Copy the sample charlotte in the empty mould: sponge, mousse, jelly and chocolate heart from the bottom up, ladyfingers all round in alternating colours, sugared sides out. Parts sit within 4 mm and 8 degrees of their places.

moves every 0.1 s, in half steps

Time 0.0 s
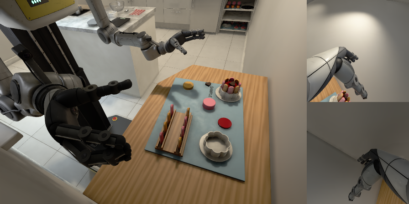C546 R482541287599491505505503400104t509490633i525612635m507613635r489613631e365590347 L535579414562487423429533438104t509510633i525388635m507387635r489387631e420590493

R497498501 L497498501
Li499500500m500502500
Li497500500m499521498r499511501
Li494500500m498547484r499545493
Li493500500m500557458r500563468
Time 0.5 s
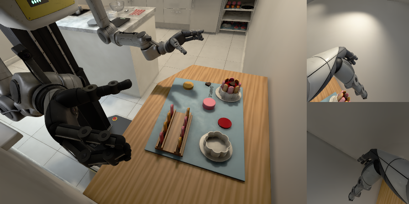C546 R482541287599491505505503400104t509490633i525612635m507613635r489613631e365590347 L535579414562487423429533438093t509510633i521388635m505414631r488406632e419590493

Lm501539455r501551444
Lm502515469r502522451
Lm501504488
Lm500501493
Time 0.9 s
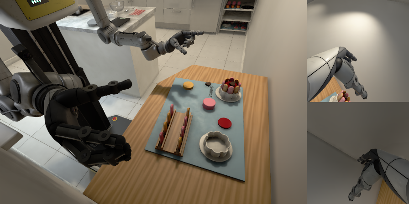C546 R482541287599491505505503400104t509490633i525612635m507613635r489613631e365590347 L535579414562487423429533438073t509510633i517389635m507453585r489457573e419590493

Lt500498501i499501500m500500495r500500498
R496504509e494500498 L499492491501504496500t501494501i500504501
R496514522499498502500e478500496 L499484474505510493500t502491500i500506500
R489524530499496504500e465498497 L496474458508516490500t502490500i500507499
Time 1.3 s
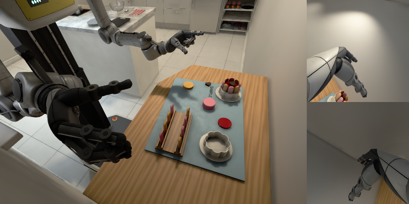C546 R482542289600491505505503400104t509490633i525612635m507613635r489613631e363590347 L535578413560487421428535439067t509507634i516395636m507453580r489457572e422590493

R479528533500494504500e454498502 L492466446511520487500t501494499i500507499
R468532535e448500513 L488460434514524484500t501495499i500508499
R460534538499496502500e446502529 L484458428515526482500t501496500i500505500
R454534543499494502500 L481460427516528480500t501495500i500505500
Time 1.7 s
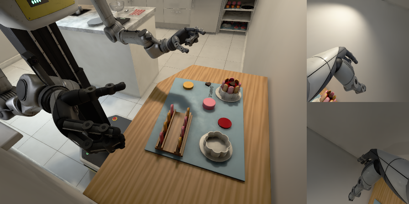C546 R475550297599494508508503400104t509490633i525612635m507613635r489613631e352591350 L533570397543490410424549458050t511496634i517405635m507453580r489457571e432589494

R451536546499494502500 L479462430518528481500t501495500
R448534549499496502500 L476464433518528481500t500497500i500504500
R443530549502496501500 L473468434520528480500t500490500i500511500m500500498r500500498
R441524549502496501500 L472472438520526480500t500499500i500501500m500501500r501500500
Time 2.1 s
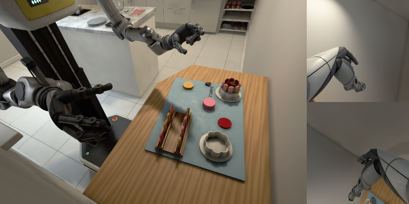C546 R464558307599496511512503401104t509490633i525612635m507613635r489613631e339590364 L527563381523498403426565481041t512490634i517412635m507453580r489457571e444586494

R441520549500496500500e437480555 L470476442520526480500i500497500m500500501r500500501
R441512550500496500500e437476555 L470480444520524480500t500503500m500500501r500500501
R438506552502496501500 L470482448522524481500
R438502552 L471486453523524479500
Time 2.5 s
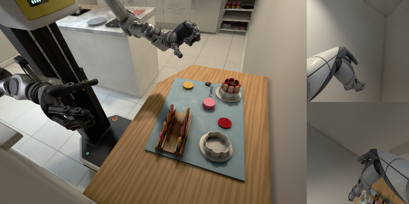C546 R451561318599497513514504401104t509490633i525612635m507613635r489613631e325584377 L520559368506512401435576505043t512490634i516409635m507453580r489457572e457581494

R437502553501496498500 L469490458523522479500
R441502550 L472494462524520481500
R445502545 L473496464525520479500
R451502539502498501500 L474498467525520479500
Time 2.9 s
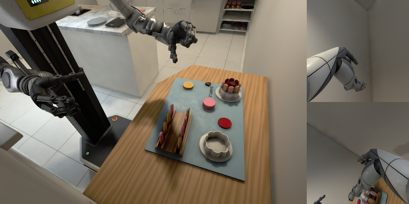C546 R438561329599496515515505401104t509490633i525612635m507613635r489613631e314575394 L514559360494529405450582528043t512490634i516409635m507453580r489457572e467576492

R457502535 L476502472527520480500e546472492
R461502530 L479504475529520481500e541474488
R464502527501496498500 L482506480527518480500e540472489
R475500521 L485508484527516480500e542470490
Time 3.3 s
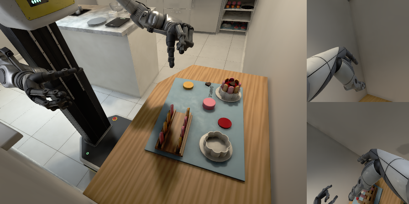C546 R431562335599497515515506401104t509490633i525612635m507613635r489613631e308567404 L510561355487547413466580548043t512490634i516409635m507453580r489457572e476570490

R488500508 L488510487529514479500e542468490
R496500500500500500500 L493512491531514480500e540466489
L496512494530512481500e540464489
L501512498530510481500e540464489
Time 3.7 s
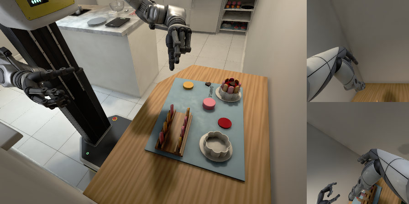C546 R429562337599497516516506402104t509490633i525612635m507613635r489613631e307566406 L508565353487569429485570570043t512490634i516409635m507453580r489457572e485563488

L506512502531510480500e538462489
L508510507531508480500e538460489
L513508511532506482500e538458491
L520506516533504480500
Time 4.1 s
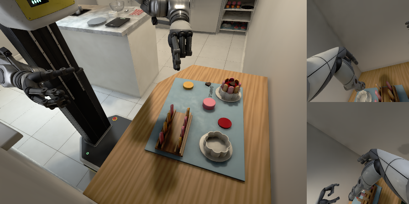C546 R429562337599497516517506402104t509490633i525612635m507613635r489613631e307566406 L511569355495585448499553585043t512490634i516409635m507453580r489457572e493555485

L523506519533502480500
L528504523533500480500
L533498525533498480500
L538494529532496482500
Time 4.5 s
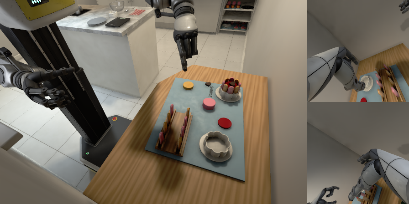C546 R429562337599497516517506402104t509490633i525612635m507613635r489613631e307566406 L518570361508595470505530595043t512490634i516409635m507453580r489457572e500545484

L541490534532492482500
L543482540530488481500
L548474548528484483500
L551468551528480483500
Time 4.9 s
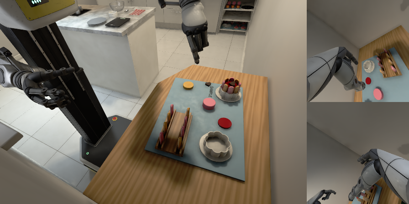C546 R429562337599497516517506402104t509490633i525612635m507613635r489613631e307566406 L528568369520598491500509600043t512490634i516409635m507453580r489457572e505535484

L551468551528478483500
L545472545525482486500
L537476537521484489500
L530480528516486491500
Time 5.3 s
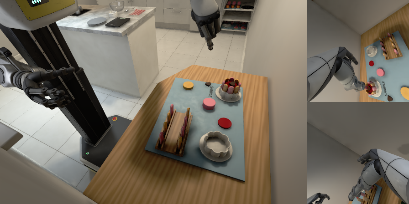C546 R429562337599497516517506402104t509490633i525612635m507613635r489613631e307566406 L539562381530594512486492599043t512490634i516409635m507453580r489457572e509527484

L523484524514490492500
L513488516509494493500
L504494508
hold
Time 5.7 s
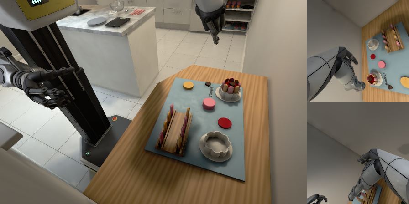C546 R429562337599497516517506402104t509490633i525612635m507613635r489613631e307566406 L544559385534591522478484596043t512490634i516409635m507453580r489457572e510524483

hold
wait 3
R496498500 L494496498
hold
hold
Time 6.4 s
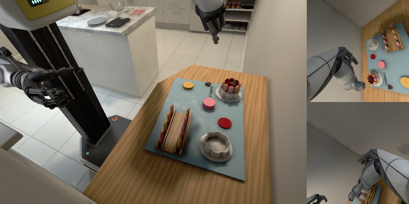C546 R429562337599497516517506402104t509490633i525612635m507613635r489613631e306566406 L544559385534591523478484596043t512490634i516409635m507453580r489457572e510524483

L497498501
hold
R498502499
R498506499e501508498 Le503500497
R496510500e501514498 L498496499502500501500e503502497
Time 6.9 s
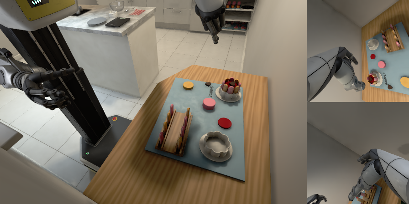C546 R429563337599496516517506402104t509490633i525612635m507613635r489613631e307566406 L544559385534591523478484596043t512490634i516409635m507453580r489457572e510524483

R496514500e501518498 Le504506495
R498516499e501520496 Le503508497
R498518499e501522496 Le503508499
R497522501e501526498 Le504510500
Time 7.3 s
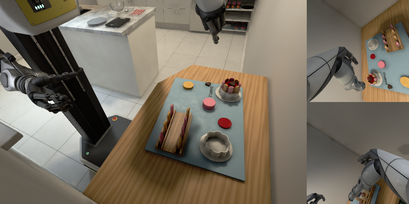C546 R429567337599497516517506402104t509490633i525612635m507613635r489613631e307570406 L544559385534591523479484596043t512490634i516409635m507453580r489457572e511526483

R497526501e501530498 Le505512498
R497528501e500532496 Le505514498
R498530499e500534496 Le506514496
R498532499e501536496 Le506516496
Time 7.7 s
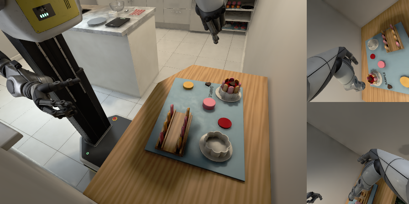C546 R429573337599496516517506402104t509490633i525612635m507613635r489613631e306576406 L544559385534591523478484596043t512490634i516409635m507453580r489457572e512528482

R497534501e501538498 L496496500e506516496
R496538500e501540498 Le506516496
R496540500e501544498 Le506516496
R498540499e501546496 Le507516494
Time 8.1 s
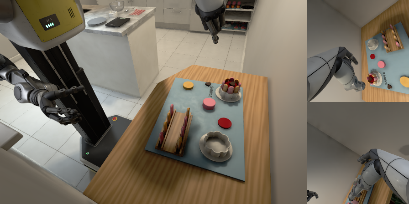C546 R428582337599497516517506402104t509490633i525612635m507613635r489613631e306585406 L544559386534591523479484596043t512490634i516409635m507453580r489457572e513532481

R498542499e501544496 Le505518493
R498542499e503542499 Le505518493
R497544501e504542501 Le505516493
R497546501e502542501 Le505516493
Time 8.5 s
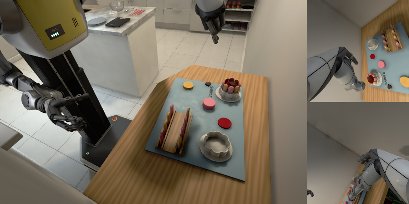C546 R429592337599496516517506402104t509490633i525612635m507613635r489613631e307594406 L544559385534591523478484596043t512490634i516409635m507453580r489457572e514536480

R498546499e503544499 Le505518493
R498544499e503544499 L498498499e503518493
R498544499e503542499 Le503516493
R497538501e501540498 Le503516493
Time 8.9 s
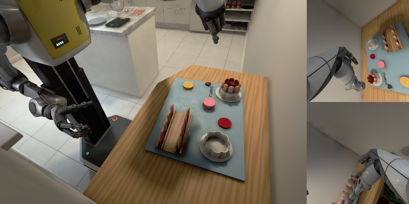C546 R429602337599496516517506402104t509490633i525612635m507613635r489613631e307603407 L544559385534591523479484596043t512490634i516409635m507453580r489457572e515539479

R497536501e499542497 Le503516493
R496540500e499544497 Le503518493
R498542499e500546496 Le503518493
R498540499e500546496 Le501518492
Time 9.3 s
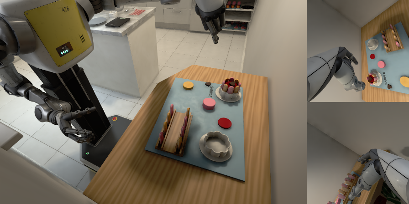C546 R429611337599496516517506402104t509490633i525612635m507613635r489613631e307612407 L544559385534591523479484596043t512490634i516409635m507453580r489457572e516543477

R498538499e500544496 Le501518492
R497536501e500542496 Le501518492
R497534501e498542495 Le501516492
R498532499e498542493 Le501518492
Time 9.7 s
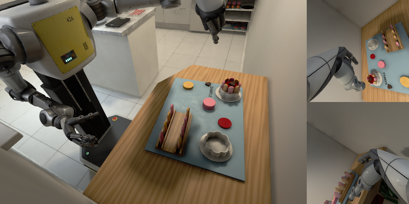C546 R428619337599497516517506402104t509490633i525612635m507613635r489613631e307621406 L544559385534591523478484596043t512490634i516409635m507453580r489457572e516547475

R498530499e500538496 Le501516492
R497526501e501532498 Le500512494
R497524501e501526498 Le500510496
R498520499e501522498 L496500500e500510496
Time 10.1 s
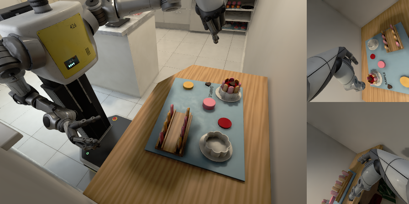C546 R428624337599497516517506402104t509490633i525612635m507613635r489613631e306628406 L544558385534591523479484596043t512490634i516409635m507453580r489457572e516549474

R498518499e501520498 Le500510496
R497514501e501518498 L498500499
R499510502e501514498
R498508499e503510499
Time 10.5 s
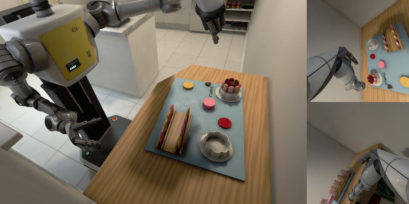C546 R428628337599497516517506402104t509490633i525612635m507613635r489613631e306631406 L544559385534591523478484596043t512490634i516409635m507453580r489457572e516551473

R498506499e503506499
hold
hold
L497500501
L497500503 B500500499
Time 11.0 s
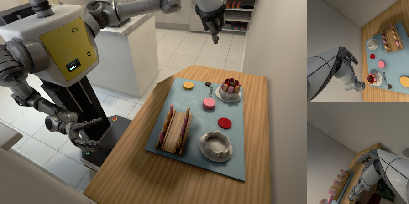C546 R428628337599497516517506402104t509490633i525612635m507613635r489613631e307632406 L544559385534591523478484596043t512490634i516409635m507453580r489457572e516551473

L496498509 B501501497
L495498513500498500500 B502502494
L495500519500496500500 B504503491
L495500524500494500500 B505504489
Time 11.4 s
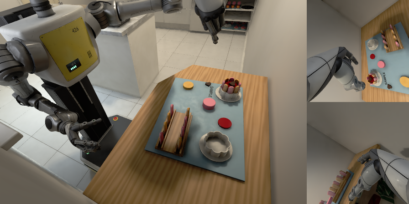C546 R428628336599496514514506401104t509490633i525612635m507613635r489613631e307632407 L543559386534591523478484596043t512490634i516409635m507453580r489457572e517551473

L494498528500494500500 B505505486
L492498533500494500500 B505505484
L488498538500492500500 B506506482
R497498501 L490498539500492500500 B507506481
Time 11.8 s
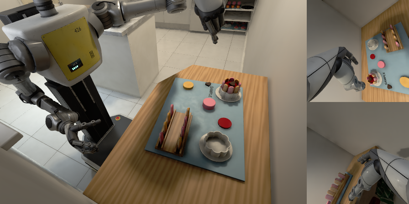C546 R427628335599496509510506401104t509490633i525612635m507613635r489613631e310632411 L543559386534591523478484596043t512490634i516409635m507453580r489457572e522551474

L492498540500492500500 B508507479
L490498543500492500500 B509507478
L490500545502490501500 B509508478
L489500547502490501500 B508508477
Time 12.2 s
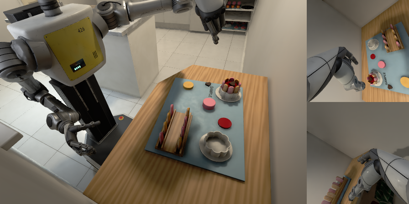C546 R425628332600497503503506400104t509490633i525612635m507613635r489613631e313632417 L544559385534591523478484596043t512490634i516409635m507453580r489457572e530552473

L487496546500492500500 B508507477
L487496546500492500500 B508507477
L488498543502490501500 B508507478
L489500541502492501500 B508507479
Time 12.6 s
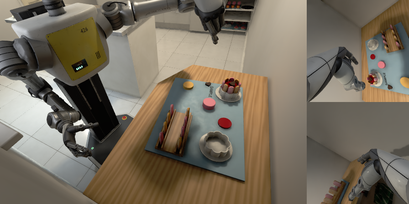C546 R423628330600497496496506400104t509490633i525612635m507613635r489613631e317632422 L543559385534591523478484596043t512490634i516409635m507453580r489457572e536551472

L490498539500492500500 B508507480
L491498535500492500500 B507506481
L492498533501494503500 B506506483
L491498529502494501500 B505505486
